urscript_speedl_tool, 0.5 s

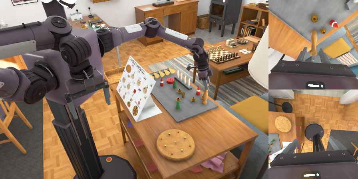R -183 409 498, 0 100 0, -85 0 -53, 110. L 407 714 1009, 27 95 -15, 47 0 88, 44. Base. Camera 1651, -5 57 82, 100 9 0

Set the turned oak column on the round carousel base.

speedl(in_tool([0.000, 0.000, 0.000, 0.00, 0.00, 0.00]), a=5) # right
rq_move(0) # right
speedl(in_tool([0.000, 0.000, 0.000, 0.00, 0.00, 0.00]), a=5) # left
rq_move(249) # left
set_base([0.000, 0.000, 0.000])
